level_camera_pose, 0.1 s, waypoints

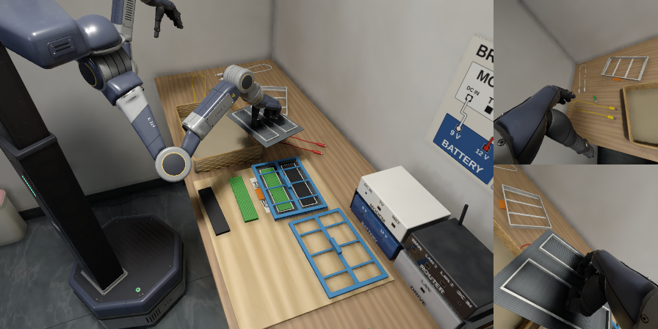R 59 643 907, 0 100 0, 81 0 59, 17, tips 17 24 107, 18 68 108, 6 45 62, -10 43 56, -22 42 51. L -295 447 1231, 0 100 0, -62 0 -79, 96, tips 15 12 123, 21 -106 124, 4 -106 125, -13 -107 122, -28 -104 102. Base. Camera 804, 0 68 73, 100 0 0
R515661477500600500581500559017t500500500i500500500m500500500r500500500l500500500 L426612558500600500438500421096t500500500i500500500m500500500r500500500l500500500 B500500500

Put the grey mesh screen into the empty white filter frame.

R515661477500600501581500559002t499505499i501494498m500499501r501499500l501499501 L426612557500600500438500421096 B569576565
